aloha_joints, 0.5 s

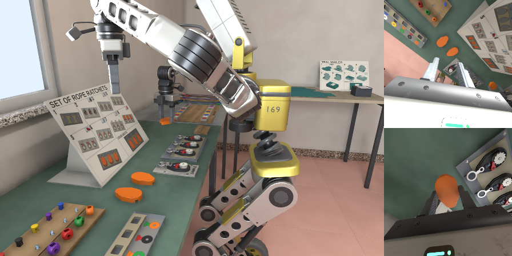R joints 120 40 -116 121 -73 74 12, 361 -141 92, 1 0 -100, -88 48 -1, 49. L joints 143 57 -112 90 -61 113 60, 390 330 312, 0 0 -100, 44 -90 0, 44. Torso joints 287. Base. Camera 104 984 425, 12 -94 -31, -99 -12 0
[2.500, 0.987, -1.959, 1.572, -1.070, 1.975, 1.042, 0.40, 2.102, 0.704, -2.025, 2.115, -1.277, 1.297, 0.205, 0.45, 0.287, 0.000, 0.000, 0.000]

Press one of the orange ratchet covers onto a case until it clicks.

[2.501, 0.987, -1.958, 1.572, -1.069, 1.975, 1.042, 0.40, 2.215, 0.349, -2.000, 2.289, -1.186, 1.065, 1.541, 0.36, 0.287, 0.000, 0.000, 0.000]
